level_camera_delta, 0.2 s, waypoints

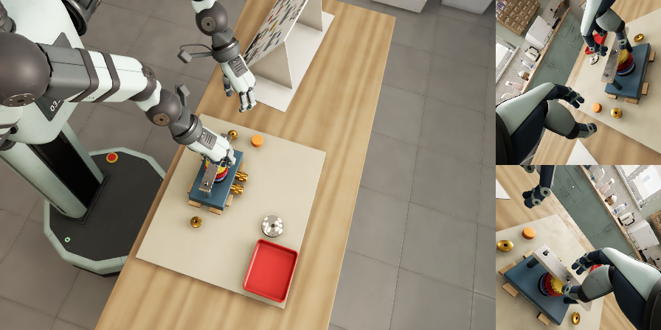R -31 807 401, -1 100 0, 96 1 -29, 30, tips 13 18 105, 21 61 105, 5 61 105, -9 36 47. L 15 788 550, 0 100 -1, -68 1 73, 41, tips 13 -12 105, 20 -65 105, 5 -66 106, -9 -34 55. Base. Camera 936, 5 90 43, 100 -5 0

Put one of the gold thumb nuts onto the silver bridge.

R499466497501500500510t499495500i500504500m500505500r500498505 L495533484500492500497t500499500i499500500m500501500r500500500 B500500500
